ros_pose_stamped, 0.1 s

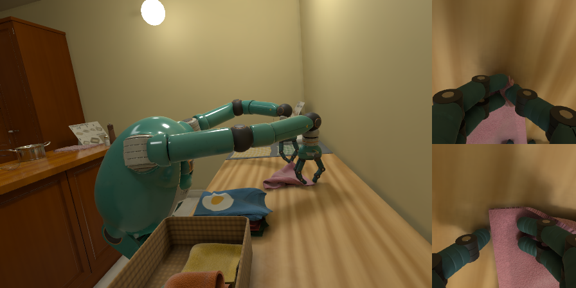R 635 61 798, -7 6 -100, -97 -24 5, 28, tips 0 -23 145, 12 21 146, -12 22 146. L 576 242 834, 2 -22 -98, 100 8 0, 0, tips 0 9 146, 12 -4 146, -12 -5 147. Base. Camera 512 -887 1156, -24 95 -18, 97 22 -12
right_pose: {position: {x: 0.6354, y: 0.0612, z: 0.7980}, orientation: {x: -0.787, y: 0.615, z: 0.044, w: 0.001}}
right_gripper: {position: 0.0277}
right_thumb: {thumb_x: 0.0000, thumb_y: -0.0231, thumb_z: 0.1452}
right_index: {index_x: 0.0115, index_y: 0.0213, index_z: 0.1461}
right_middle: {middle_x: -0.0115, middle_y: 0.0220, middle_z: 0.1463}
left_pose: {position: {x: 0.5757, y: 0.2423, z: 0.8338}, orientation: {x: 0.676, y: 0.729, z: -0.074, w: 0.079}}
left_gripper: {position: 0.0000}
left_thumb: {thumb_x: 0.0000, thumb_y: 0.0093, thumb_z: 0.1459}
left_index: {index_x: 0.0115, index_y: -0.0041, index_z: 0.1461}
left_middle: {middle_x: -0.0115, middle_y: -0.0051, middle_z: 0.1471}
base: {forward: 0.0000, left: 0.0000, turn_left: 0.000}

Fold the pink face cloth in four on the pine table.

right_pose: {position: {x: 0.6355, y: 0.0613, z: 0.7953}, orientation: {x: -0.787, y: 0.615, z: 0.045, w: 0.001}}
right_gripper: {position: 0.0229}
right_thumb: {thumb_x: 0.0000, thumb_y: -0.0191, thumb_z: 0.1452}
right_index: {index_x: 0.0115, index_y: 0.0173, index_z: 0.1461}
right_middle: {middle_x: -0.0115, middle_y: 0.0180, middle_z: 0.1463}
left_pose: {position: {x: 0.5759, y: 0.2424, z: 0.8336}, orientation: {x: 0.676, y: 0.729, z: -0.075, w: 0.079}}
left_gripper: {position: 0.0005}
left_thumb: {thumb_x: 0.0000, thumb_y: -0.0081, thumb_z: 0.1371}
left_index: {index_x: 0.0115, index_y: 0.0078, index_z: 0.1401}
left_middle: {middle_x: -0.0115, middle_y: 0.0090, middle_z: 0.1405}
base: {forward: 0.0000, left: 0.0001, turn_left: 0.000}
